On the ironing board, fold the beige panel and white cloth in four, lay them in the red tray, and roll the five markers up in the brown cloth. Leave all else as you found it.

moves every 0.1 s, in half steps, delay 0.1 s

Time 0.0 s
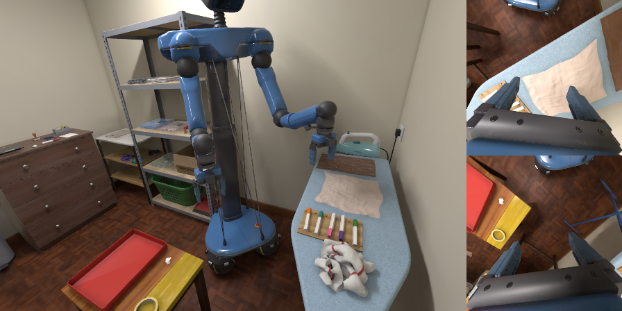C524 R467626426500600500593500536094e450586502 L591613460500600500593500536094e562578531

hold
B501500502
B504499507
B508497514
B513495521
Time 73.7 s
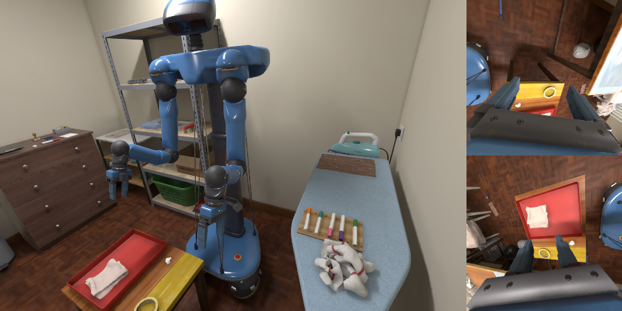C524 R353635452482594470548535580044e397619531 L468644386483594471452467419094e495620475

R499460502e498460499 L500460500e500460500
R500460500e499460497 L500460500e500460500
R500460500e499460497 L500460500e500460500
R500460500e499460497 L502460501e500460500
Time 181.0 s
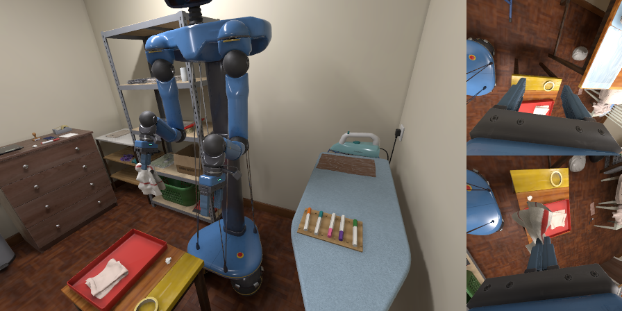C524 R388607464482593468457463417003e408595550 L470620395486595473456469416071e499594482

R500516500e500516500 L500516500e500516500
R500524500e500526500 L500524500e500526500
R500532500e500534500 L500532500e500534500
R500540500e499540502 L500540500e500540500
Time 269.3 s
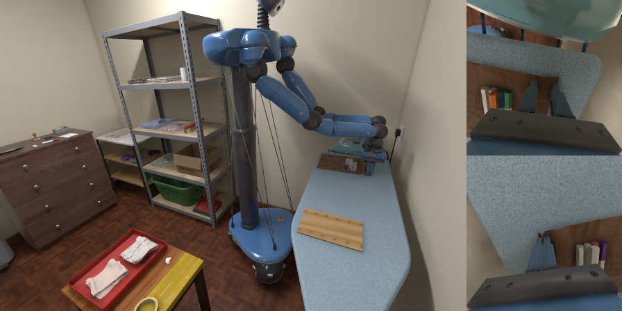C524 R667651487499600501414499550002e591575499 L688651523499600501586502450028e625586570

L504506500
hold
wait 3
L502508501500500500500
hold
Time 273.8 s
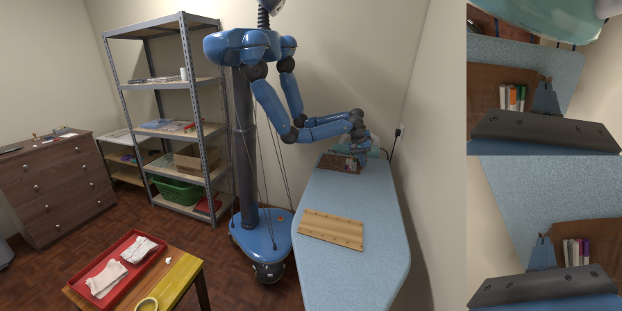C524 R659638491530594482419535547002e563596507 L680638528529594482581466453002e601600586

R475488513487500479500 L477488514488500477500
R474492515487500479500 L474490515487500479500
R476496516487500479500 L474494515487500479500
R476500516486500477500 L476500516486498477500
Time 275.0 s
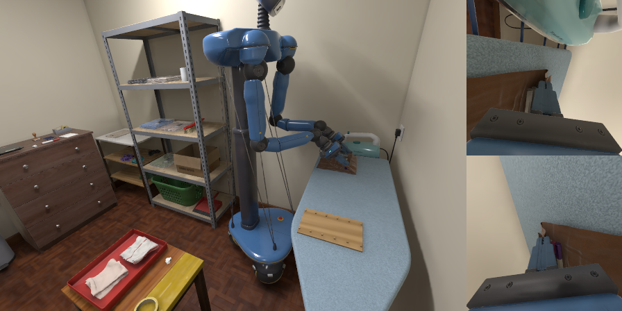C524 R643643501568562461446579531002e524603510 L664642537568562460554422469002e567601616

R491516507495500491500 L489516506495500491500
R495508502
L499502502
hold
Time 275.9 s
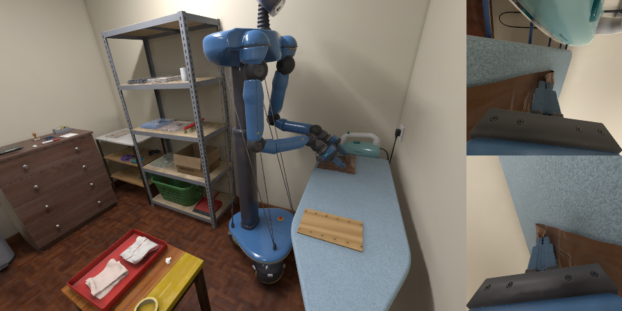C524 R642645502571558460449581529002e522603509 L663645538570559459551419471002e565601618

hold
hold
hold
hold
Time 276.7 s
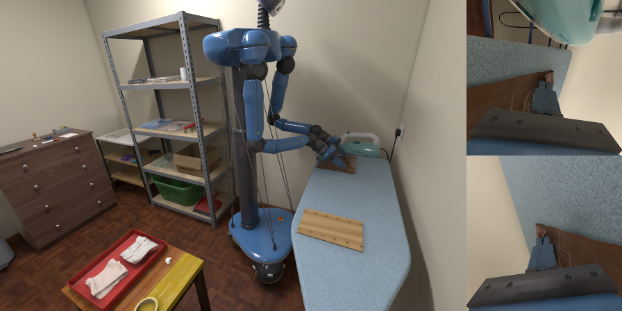C524 R642645502571558460449581529002e522603509 L663645538570559459551419471002e565601618

hold
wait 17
R496500500499502502500 L497500503
R492500503501502503500 L494500504501500503500
R491500507503502503500 L491500505503500503500
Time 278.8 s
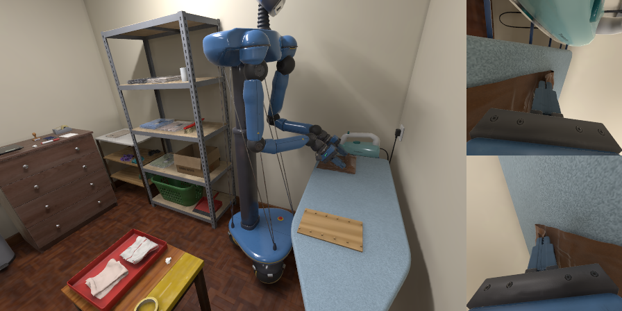C524 R641645502570559459449581529002e522603509 L662645538570559459551419471002e565600618

R489504506504502506500 L489504506504500506500
R489506506505500509500 L488506508505500509500
R489508506504500511500 L489508506507500509500
R491508505503500508500 L491508505506500507500
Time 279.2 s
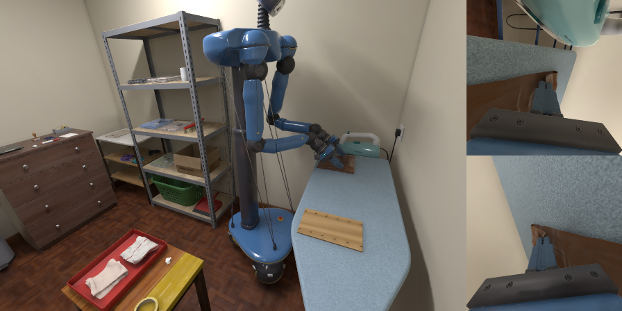C524 R639646503566564461445577532002e522603509 L660646540566564461555423468002e565600619

R497506503504500506500 L495506502502500505500
L497504501501500503500
hold
hold
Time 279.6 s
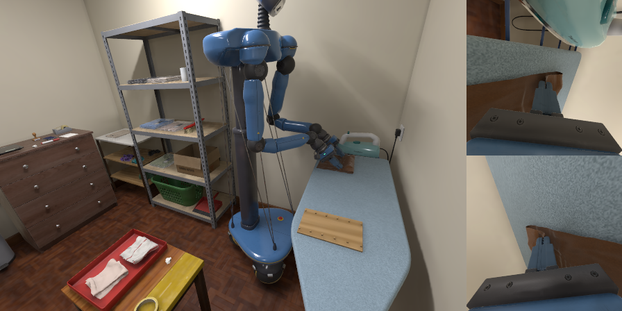C524 R638647504564567462442574534002e523603509 L659647540564567463558425466002e565600619

hold
R498498499500500500512 L500498500500500500512
hold
hold
L499498502
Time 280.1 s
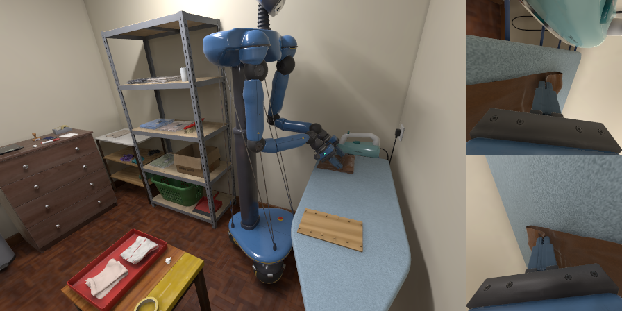C524 R638647504564567462442574534002e522603509 L659647540564567462558426466002e565600619

hold
hold
R500498500 L500500500
L500498500
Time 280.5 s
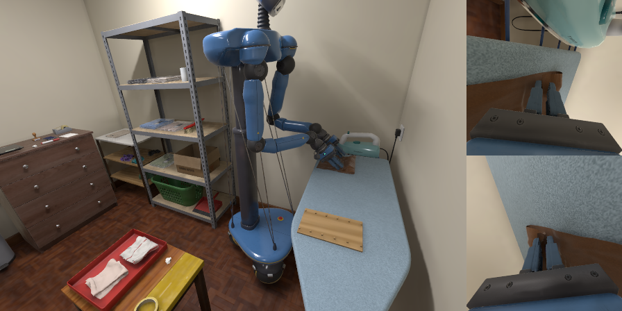C524 R638647504564567462442574534014e522603509 L659647540564567462558425466014e565600619

R500498500
hold
L500500500
hold
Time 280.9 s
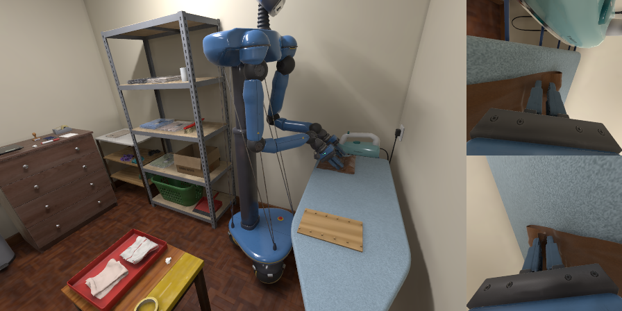C524 R638646504564567462442574534014e522603509 L659646540564567463558425466014e565600619

hold
hold
R491492507 L491492505501500503500
R482484512503500503505 L483486510502500505505
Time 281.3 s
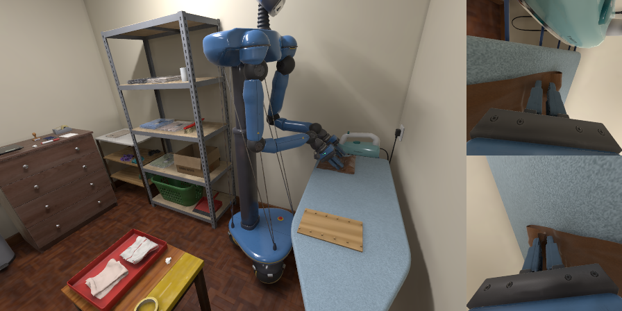C524 R637646504564567462442574534014e522603509 L658646540564567463558426466014e565600619

R484478513507498509500 L483478510504500511500
R491474511512498514514 L488474503508500517514
R501472507515498520500 L496472494510502522500
R509474504518496523519 L500474489512504527509
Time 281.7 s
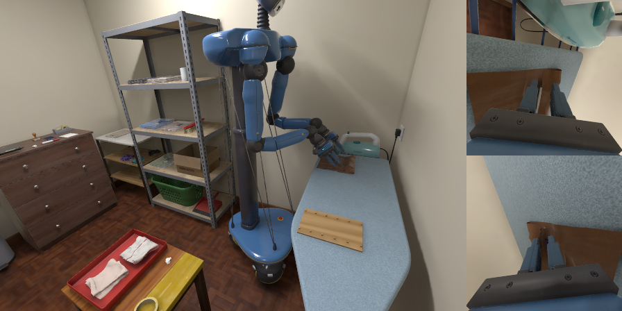C524 R635641506559574467436567538025e522603509 L655641542557574466565433463028e565600619

R515478506520496524500 L503478484513504532500
R515482506521498527510 L501482483513504532510
R517486505521498527500 L502486481511502531500
R517488505520498524509 L503490482511502531509
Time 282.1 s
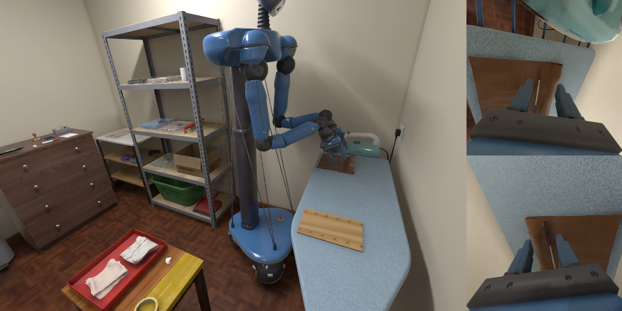C524 R638636508542589483423544546047e536603511 L656636538535589472578456456047e577603606

R520490504520498524500 L506492481513502532500
R523492503522498525510 L508492477513502532510
R523496501521498527500 L509494478511502531500
R522498499519498526507 L511498481512502529507
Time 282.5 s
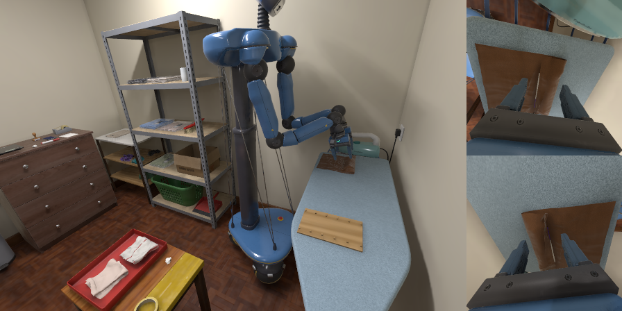C524 R642635509526596497417525549066e548601510 L657635533515597479584476452066e588603596

R520500500519498526500 L510500482513500530500
R518502499519500526508 L511502485515500530508
R517504496519500526500 L511504485516500529500
R517506496518500525503 L510506487513500525503
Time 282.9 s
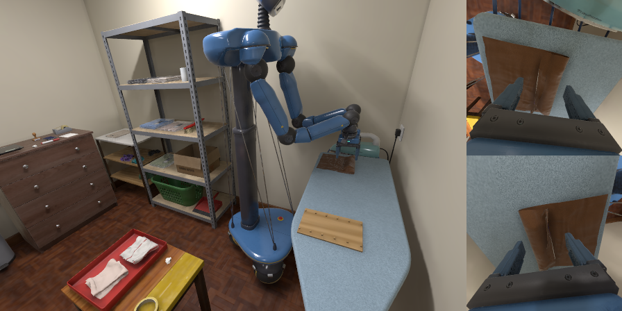C524 R647635508504599514414497550081e567594506 L660635529490599491587504450081e605598583

R514506497513500521500 L508506492508500517500
R508506497509500515500 L503504497503500508500
L498502499
hold
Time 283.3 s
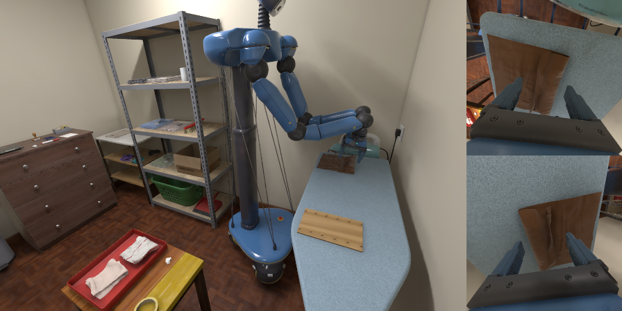C524 R650637507492598521415483549084e575589504 L661637528482598495586513450084e610596580

hold
hold
R502500501 B499500500
B490501500
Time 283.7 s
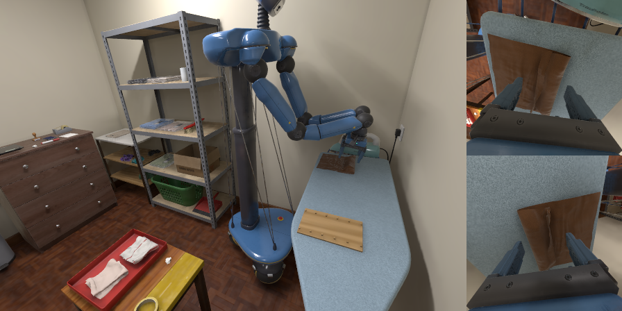C524 R649637508493598521415483549084e574589504 L661637528482598495586513450084e610596580

B476502500
B462504500
B457504500
B461504500
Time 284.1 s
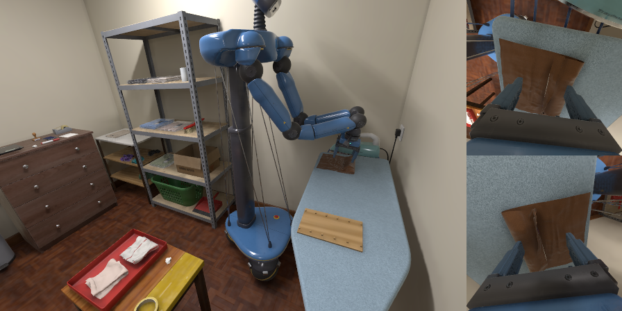C524 R639637516493598521415483549084e563589513 L650637536482598495586513450084e599596588

L497496503 B475502500
hold
hold
hold
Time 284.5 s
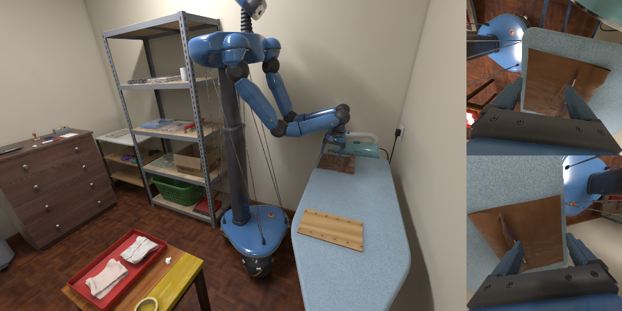C524 R632636521493598520415484549084e558589517 L643636541483598494586512450084e593596592

R507504494501500503500
hold
R487490510
hold
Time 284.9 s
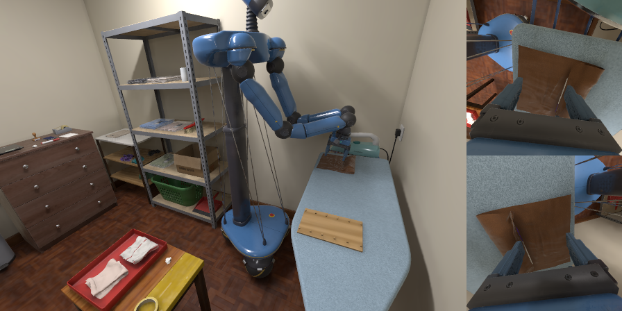C524 R633637520492598521415483549084e559589516 L645636540482598495586513450084e594596592

hold
hold
hold
R496504494496500498492 L501504503501500498492 B500500500
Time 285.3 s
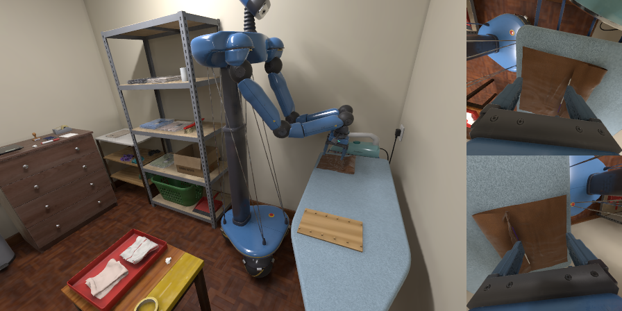C524 R633637520492598521415483549084e558589517 L644637540482598495586513450084e593596592

R484504491493500497476 L496504509502500494476
R477508488490500498500 L494508513504500491500
R477512483488498497467 L496512515503502488460
R479518482486498496500 L496518514503502488500
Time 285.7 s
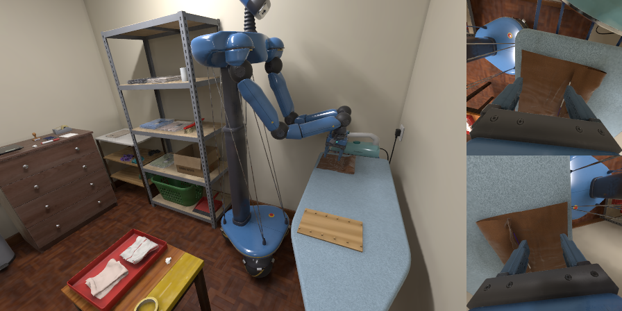C524 R630638517494599515414487550055e555591517 L644638542487599497586510450076e592597593

R481520483485500496481 L499520513505500489460
R481520488486500496500 L498522514505500489500
R480520491486498496490 L496522515505502489480
R481522494491498496500 L493522517504502491500
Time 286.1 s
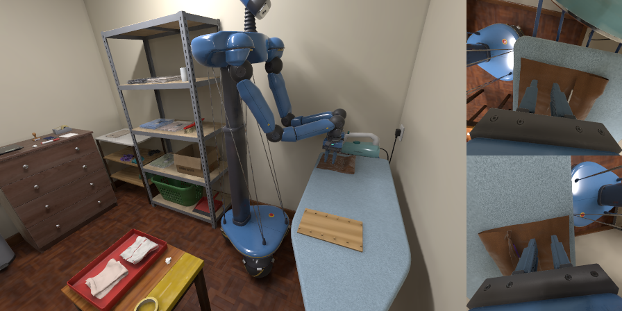C524 R626643514497600504414495550022e549594518 L644643545495600500586504450022e587599596

R482522497495500496496 L494520515501500494497
R486518498 L495518511
R489514500498500499500 L496514509
R496508498 L498508506498500499500
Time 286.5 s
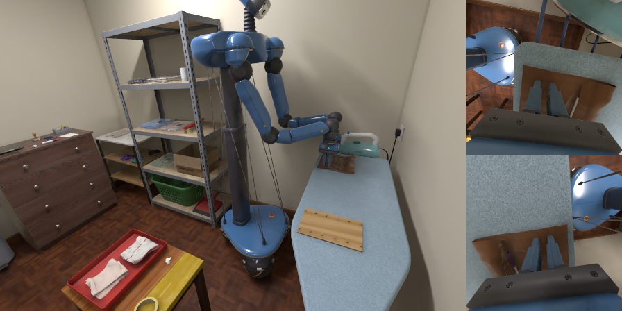C524 R622647513499600501414499550016e543597519 L642647548499600501586501450017e583600599

hold
hold
hold
R499504502 L498504499
R499508502 L500508500
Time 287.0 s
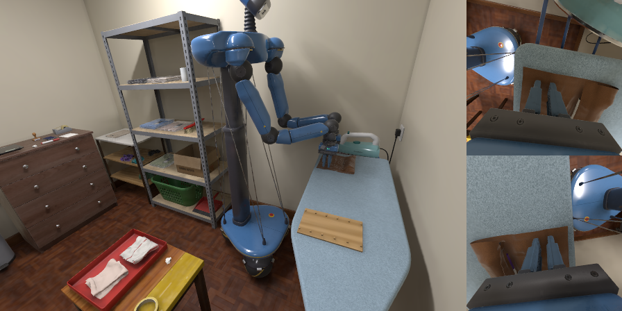C524 R622648513499600500414499550016e543597519 L642648549500600500586500450017e582601600

R499510502501500498500 L500510500
R499508502 L500508500
L498504499501500498500
R500500500
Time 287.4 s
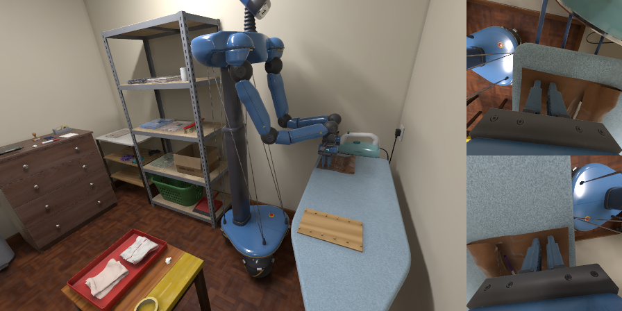C524 R622650514500600501414500550016e542597520 L642650549500600500586500450017e582601600

L500500500
hold
hold
hold
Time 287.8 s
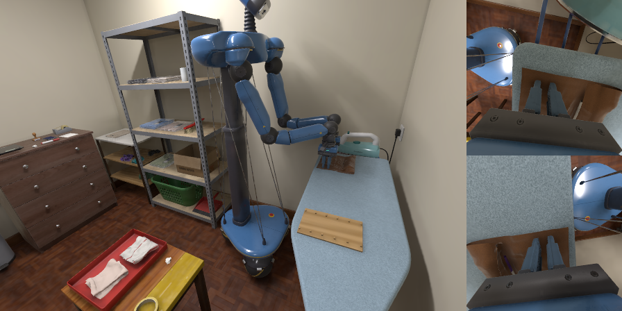C524 R622650514500600501414500550016e542597520 L642650548500600500586500450017e582601600

R500500500
R500502500 L500502500
R500504500
R500504500 L500502500
R500504500 L500504500
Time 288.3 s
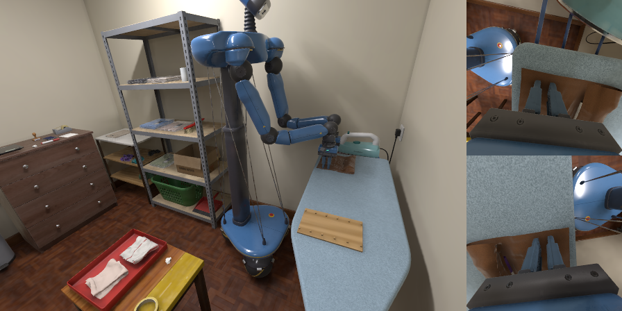C524 R622651513500600501414500550016e542597520 L642651548500600500586500450017e582601600

L500504500
R499506502 L497506501
R497504501 L497506503
R494504504500500500500 L494506504
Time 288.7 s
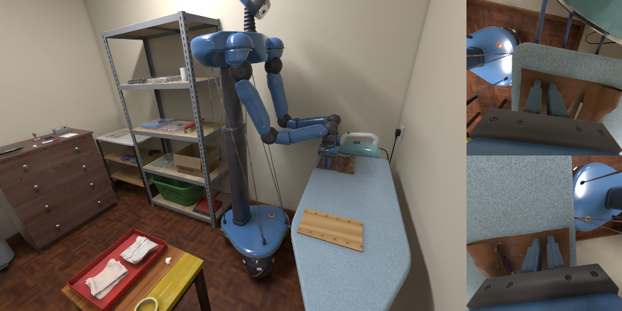C524 R622651514500600500414500550016e542597520 L642651549501600500586499450016e582601600

R491506505 L491504505
R489506506 L488504508
R485504509 L488504508
R483504508 L485504509
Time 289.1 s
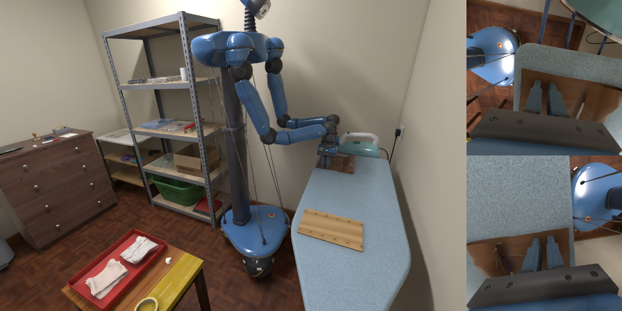C524 R621651514501600500414501550016e541598520 L641651549501600500586499450016e580601601

R486506507 L485504509
R486506507 L486504507
R485506509 L488504508
R485506509 L487504510
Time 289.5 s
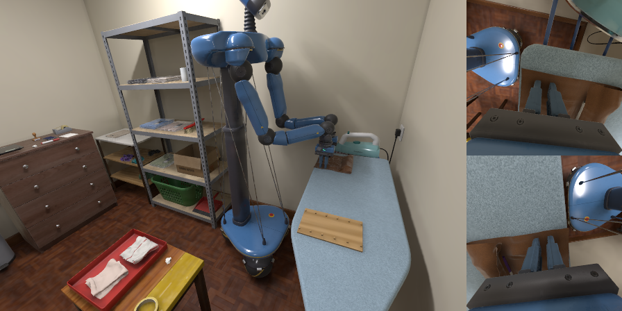C524 R618651516501600500413501550016e538599520 L638651550501600500586499450016e578602603

R486506507 L487504510
R486506507 L488504508
R486506507 L489504506
R489506506 L489504506
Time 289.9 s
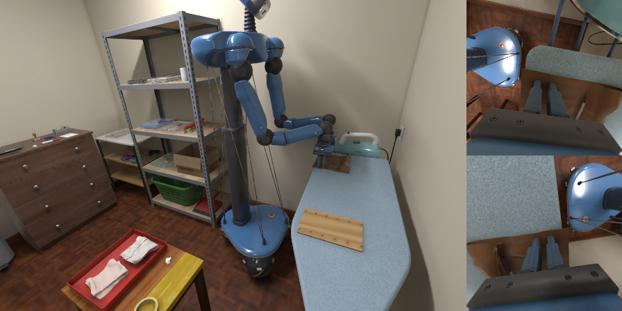C524 R616651517501600500414501550016e536599521 L637651552501600500586499450016e577602604

R492506503
R492504503 L494504504
L497502503
hold
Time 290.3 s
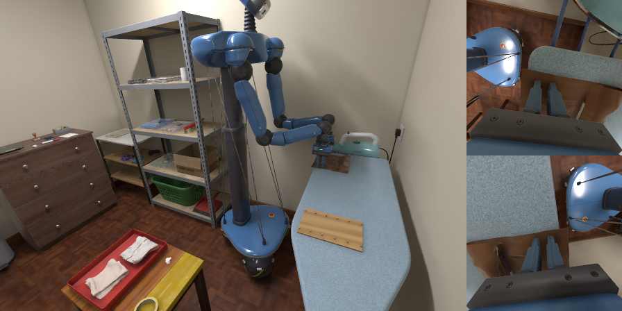C524 R615651518501600500414501550016e535600521 L635651552501600500586499450016e576602605

hold
R496498500495500496503 L497494503498500495503
R493488501492500488507 L496486505494500489507
R492478503489500480500 L496478505488500482500
R492476503486500477511 L493474506486500477510
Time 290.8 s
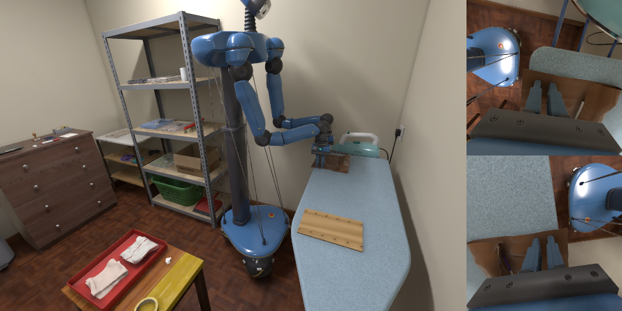C524 R614649518507600496414508550016e529601522 L635649553506600497586493450018e571603609

R491480505484500476500 L491480507485500474500
R491488505484500476503 L491488505485500474504
R489492506485500474500 L491492507485500474500
R488492508485500474504 L489494506485500474503
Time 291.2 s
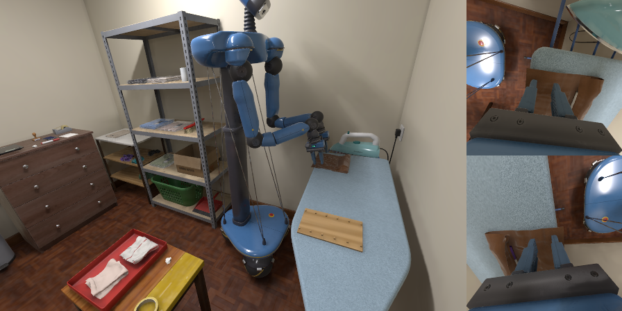C524 R612645519525596485417530548030e517603523 L633645554525596486583471452031e560603619

R486494507485500474500 L486494507485500474500
R486496507485500474503 L485494509485500474504
R485496509485500474500 L485496509484500476500
R485498509485500474503 L485498509484500476500
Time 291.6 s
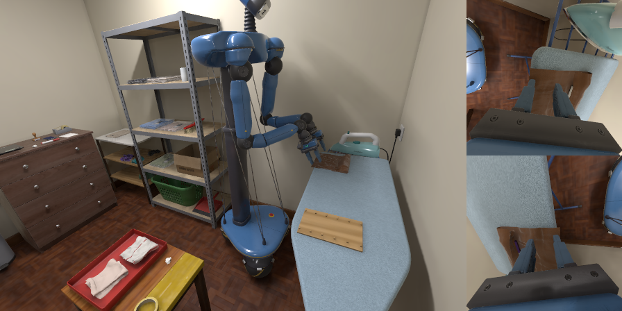C524 R609644520544586474425551543037e504603521 L630644556544587475575450456038e550601631

R486500507485500474500 L485500509485500474500
R488502508485500474500 L488502508485500474505
R488506508487500475500 L488506508485500474500
R486510507486500477505 L488510508485500474500
